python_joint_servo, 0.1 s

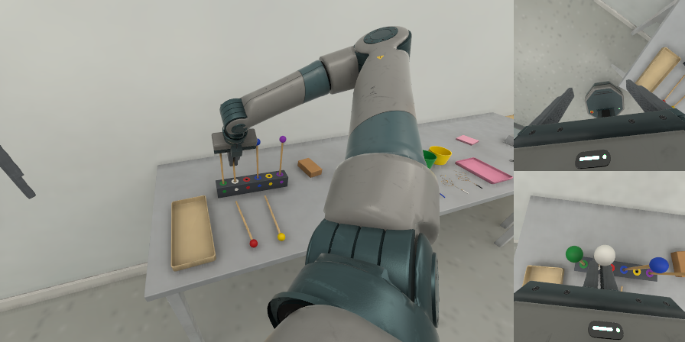R joints -25 112 10 123 66 -64 93, 536 -559 138, 38 -33 -87, -66 -75 0, 6. L joints 113 12 -90 81 112 -98 71, 602 -12 321, 0 0 -100, 0 -100 0, 128. Torso joints 642. Camera 104 -75 581, 45 -66 -60, -83 -56 0
right.servo_j([-0.432, 1.961, 0.179, 2.139, 1.151, -1.114, 1.628])
right.gripper.move(0.006)
left.servo_j([1.972, 0.204, -1.566, 1.419, 1.947, -1.711, 1.242])
left.gripper.move(0.128)
torso.move(0.642)

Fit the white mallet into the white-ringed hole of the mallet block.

right.servo_j([-0.453, 1.956, 0.179, 2.139, 1.129, -1.105, 1.641])
right.gripper.move(0.000)
